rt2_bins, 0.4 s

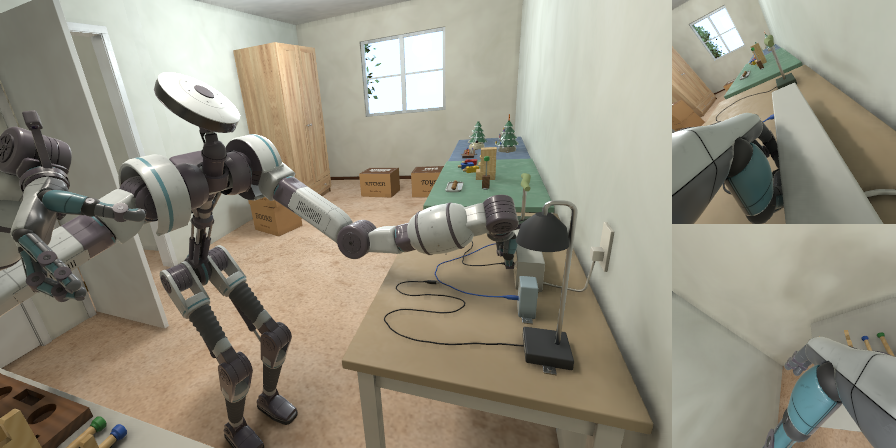R 551 -473 429, 75 46 -48, 28 -87 -41, 119, tips 21 -14 152, 30 130 154, 6 130 155. L 915 464 35, 14 6 -99, 40 -92 0, 0, tips 22 -44 132, 28 -69 136, 9 -55 78. Base. Camera 1152 -624 609, -61 71 -35, 78 62 -11

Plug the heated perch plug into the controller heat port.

0 128 128 128 128 128 128 0 128 128 128 128 128 128 128 128 128 124 128 128 128 128 128 255 128 128 128 128 128 128 128 128 128 128 128 128
